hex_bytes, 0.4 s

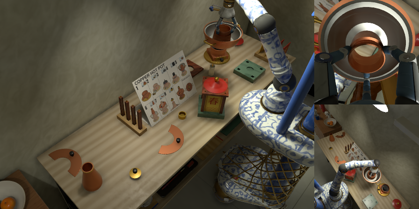R 394 942 1485, -1 100 0, 77 1 63, 80, tips 0 -48 146, 42 24 146, -41 24 146. Base. Camera 1339, 0 73 68, 100 0 0

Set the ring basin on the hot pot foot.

8007FF8008008008008A7800800800800800800800800800A136FA807
